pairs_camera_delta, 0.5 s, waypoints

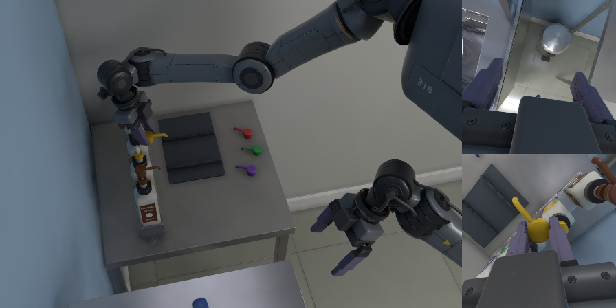R -222 -48 1569, 27 65 71, -36 75 -55, 28. L 199 191 1204, -47 66 58, -31 -74 59, 94. Base. Camera 2243, 0 -62 -78

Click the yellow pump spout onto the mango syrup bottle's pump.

R: position x=-27 y=+13 z=-21 rotation rx=-2.5 ry=-3.5 rz=-5.2 grip=-28 | L: position x=+0 y=+0 z=+0 | base forward=+0 left=+0 turn_left=+0.0
